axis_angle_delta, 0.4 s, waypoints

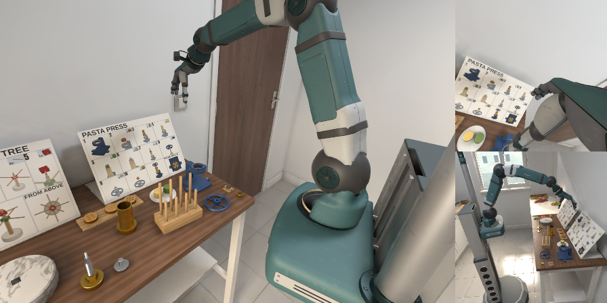R 649 -201 1289, 9 11 -99, 85 -52 2, 96, tips 15 -11 123, 21 105 124, 4 105 125. Base. Camera 78 519 1528, 39 -80 -45, -88 -47 8

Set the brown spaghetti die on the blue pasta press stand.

position: 3.8 7.8 -12.4; rotation: 0.76 -0.55 0.33 5.0; thumb: 0.0 0.0 0.0; middle: 0.0 0.0 0.0
base: 0.0 0.0 0.0
